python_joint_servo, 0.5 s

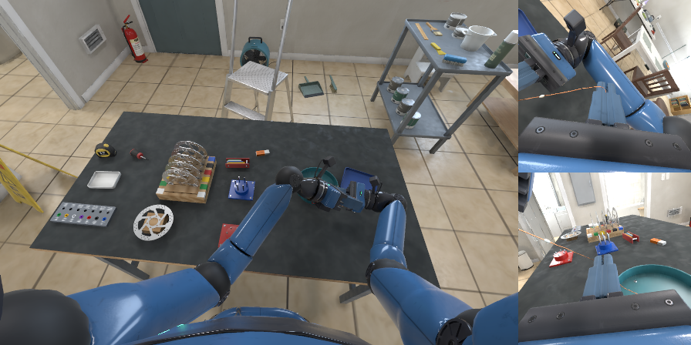R joints 29 21 55 85 -104 75, 541 -223 916, 23 97 -3, 97 -23 0, 2. L joints -37 20 91 55 -71 163, 436 -269 1015, -8 -91 -40, -79 -19 59, 2. Torso joints 695. Base. Camera 103 3 1611, 59 2 -81, 4 -100 0
right.servo_j([0.500, 0.373, 0.960, 1.475, -1.819, 1.315])
right.gripper.move(0.002)
left.servo_j([-0.647, 0.343, 1.582, 0.954, -1.247, 2.848])
left.gripper.move(0.002)
torso.move(0.695)
base.move(0.000, 0.000, 0.000)

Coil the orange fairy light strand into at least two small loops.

right.servo_j([0.542, 0.266, 1.082, 1.467, -1.859, 1.325])
right.gripper.move(0.000)
left.servo_j([-0.569, 0.590, 1.208, 1.027, -1.240, 2.693])
left.gripper.move(0.000)
